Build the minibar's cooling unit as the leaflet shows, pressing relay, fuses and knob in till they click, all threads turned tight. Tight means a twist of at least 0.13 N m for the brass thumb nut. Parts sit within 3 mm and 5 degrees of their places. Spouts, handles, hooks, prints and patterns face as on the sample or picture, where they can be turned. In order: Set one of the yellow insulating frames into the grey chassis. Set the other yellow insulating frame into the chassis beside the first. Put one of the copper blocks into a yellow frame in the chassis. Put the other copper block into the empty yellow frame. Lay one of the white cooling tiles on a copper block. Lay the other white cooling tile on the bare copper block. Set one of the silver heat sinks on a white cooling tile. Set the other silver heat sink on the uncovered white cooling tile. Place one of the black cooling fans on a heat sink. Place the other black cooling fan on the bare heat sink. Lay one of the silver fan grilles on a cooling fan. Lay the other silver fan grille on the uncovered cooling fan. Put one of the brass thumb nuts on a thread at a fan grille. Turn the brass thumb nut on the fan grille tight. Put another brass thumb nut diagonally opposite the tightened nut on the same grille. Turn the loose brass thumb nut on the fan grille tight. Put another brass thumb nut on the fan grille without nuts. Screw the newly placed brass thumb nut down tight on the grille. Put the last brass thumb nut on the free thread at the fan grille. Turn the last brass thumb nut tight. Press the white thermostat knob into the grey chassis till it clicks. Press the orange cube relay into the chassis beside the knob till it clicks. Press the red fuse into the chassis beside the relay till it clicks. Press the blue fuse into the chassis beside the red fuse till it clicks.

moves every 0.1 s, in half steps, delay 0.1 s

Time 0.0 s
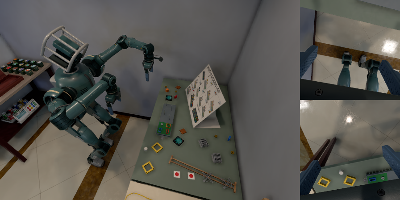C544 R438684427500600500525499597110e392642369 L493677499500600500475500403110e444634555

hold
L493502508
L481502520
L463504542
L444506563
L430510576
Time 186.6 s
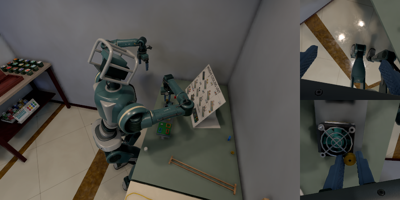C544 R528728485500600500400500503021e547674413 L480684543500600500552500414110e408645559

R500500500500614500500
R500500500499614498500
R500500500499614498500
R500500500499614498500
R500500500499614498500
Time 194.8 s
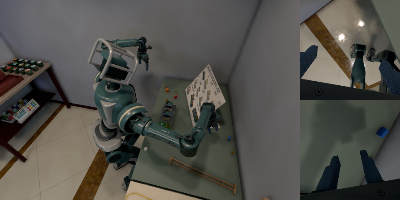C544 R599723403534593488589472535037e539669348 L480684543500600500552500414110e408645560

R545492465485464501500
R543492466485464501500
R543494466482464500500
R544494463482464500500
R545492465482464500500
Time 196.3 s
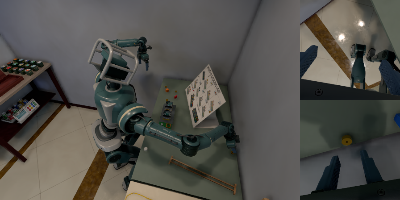C544 R629739380545588484533500594037e541674351 L480684543500600500552500414110e408645560

hold
hold
R499508498
R499520498
R499532498
R500536500
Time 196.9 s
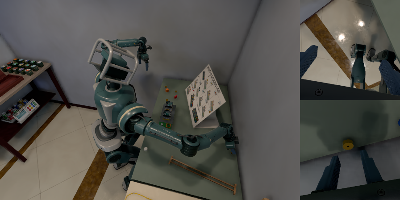C544 R629742380545588484533500594037e541675351 L480684543500600500552500414110e408645560

R500528500502502499500
R500518500
R500508500500500500500
hold
hold
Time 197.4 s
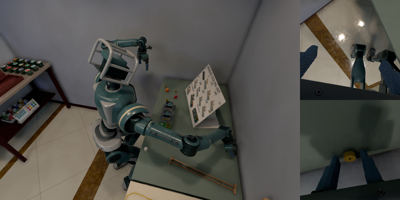C544 R629748380545588484534499594037e542677352 L480684543500600500552500414110e408645560

R500500500500500500463
hold
hold
hold
hold
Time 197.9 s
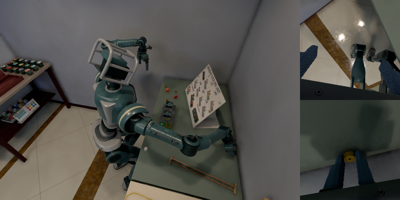C544 R629748380545588484534500594020e542677352 L480684543500600500552500414110e408645560

hold
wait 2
R500484500
R498464501
R494434505e492472484
R486412511501496502500e490464483
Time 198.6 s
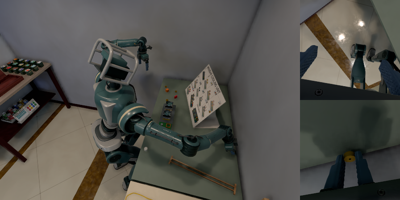C544 R629744380545588484534499594019e542676351 L480684543500600500552500414110e408645560

R470408526499490503500
R454418538500486504500
R436438551500482504500
R423460562501478506500
R415484568501474506500
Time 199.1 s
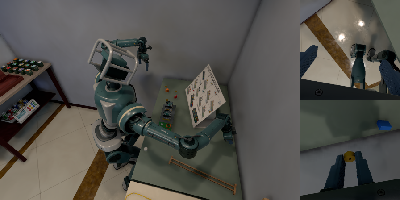C544 R619723388545589489524500597019e537669345 L480684543500600500552500414110e408645559

R414500570501474506500
R412510571500474504500
R412512571502474504500
R415512572502472504500
R416510574502472504500e507494510
